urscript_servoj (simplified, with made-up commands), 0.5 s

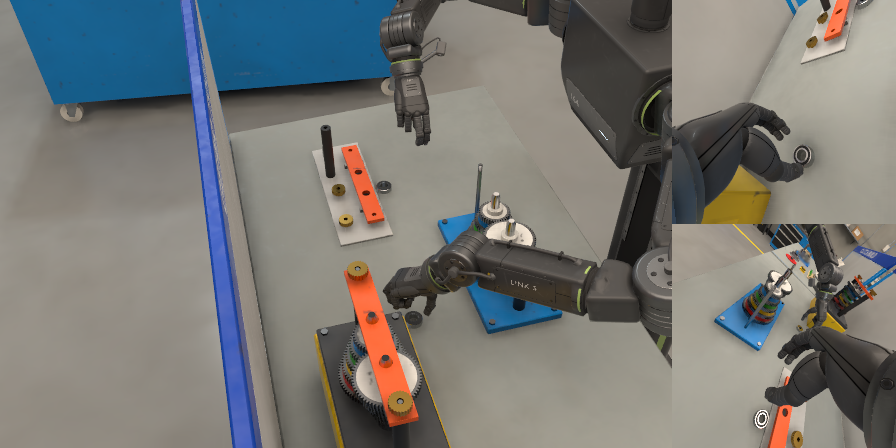R joints 84 62 -82 121 107 -61 -30, 414 -139 160, -1 1 -100, 10 99 0, 42, tips 12 12 104, 20 67 105, 6 66 105, -9 34 55, -18 33 50. L joints 78 59 -94 106 73 -41 11, 528 198 47, 0 0 -100, -76 65 0, 42, tips 12 -12 105, 20 -66 105, 6 -67 106, -8 -34 55, -18 -33 50. Torso joints 711. Base. Camera 756 980 1047, -10 -71 -70, -97 21 -8
right: servoj([1.4681, 1.0902, -1.4316, 2.1082, 1.8714, -1.0612, -0.5271])
right: rq_move(123)
right: set_thumb([0.012, 0.012, 0.104])
right: set_index([0.020, 0.067, 0.105])
right: set_middle([0.006, 0.066, 0.105])
right: set_ring([-0.009, 0.034, 0.055])
right: set_little([-0.018, 0.033, 0.050])
left: servoj([1.3628, 1.0374, -1.6446, 1.8444, 1.2785, -0.7185, 0.1887])
left: rq_move(122)
left: set_thumb([0.012, -0.012, 0.105])
left: set_index([0.020, -0.066, 0.105])
left: set_middle([0.006, -0.067, 0.106])
left: set_ring([-0.008, -0.034, 0.055])
left: set_little([-0.018, -0.033, 0.050])
set_torso([0.711])
set_base([0.000, 0.000, 0.0000])

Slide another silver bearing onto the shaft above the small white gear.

right: servoj([1.2770, 0.9394, -1.4806, 1.6842, 1.9446, -1.0726, -1.0704])
right: rq_move(122)
right: set_thumb([0.013, 0.012, 0.104])
right: set_middle([0.006, 0.067, 0.105])
right: set_ring([-0.008, 0.034, 0.054])
left: servoj([1.3638, 1.0389, -1.6442, 1.8468, 1.2788, -0.7197, 0.1892])
left: rq_move(123)
left: set_thumb([0.012, -0.012, 0.104])
